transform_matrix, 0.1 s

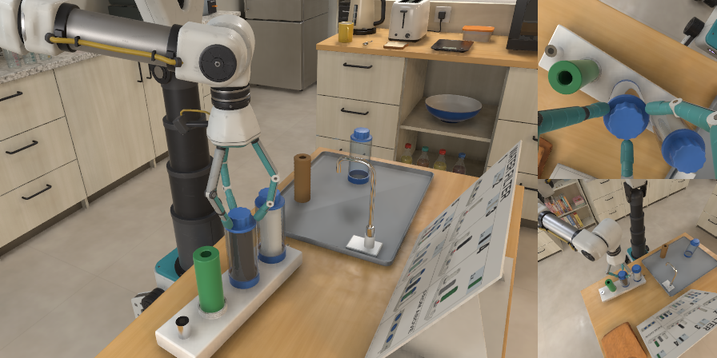R 452 -345 184, 0 0 -100, 0 100 0, 48, tips 0 -30 199, 26 15 199, -27 15 200. Base. Camera 864 -853 609, -50 72 -48, 83 55 -3
matrix: -1.000 0.004 -0.004 0.452 0.004 1.000 0.005 -0.345 0.004 0.005 -1.000 0.184; gripper: 0.048; thumb: 0.000 -0.030 0.199; index: 0.026 0.015 0.199; middle: -0.027 0.015 0.200
base: 0.000 0.000 0.000

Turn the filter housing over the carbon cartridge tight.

matrix: -0.812 -0.584 0.001 0.453 -0.584 0.812 0.005 -0.346 -0.004 0.004 -1.000 0.185
